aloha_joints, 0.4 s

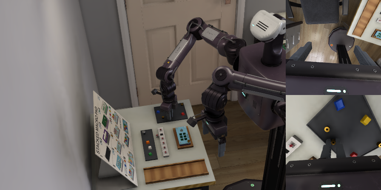R joints 73 83 -107 106 -58 -11 -22, 346 -415 20, 0 0 -100, -73 -68 0, 11. L joints 161 35 -130 112 -80 52 151, 403 192 442, 0 0 -100, 0 -100 0, 110. Torso joints 775. Base. Camera 877 1077 1532, -20 -74 -65, -94 33 -9
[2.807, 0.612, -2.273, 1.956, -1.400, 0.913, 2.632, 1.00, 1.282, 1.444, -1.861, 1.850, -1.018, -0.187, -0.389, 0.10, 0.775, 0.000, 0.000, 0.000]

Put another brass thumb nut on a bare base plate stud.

[2.807, 0.613, -2.274, 1.956, -1.400, 0.913, 2.632, 1.00, 1.337, 1.492, -1.804, 1.929, -1.134, -0.175, -0.503, 0.08, 0.775, 0.000, 0.000, 0.000]
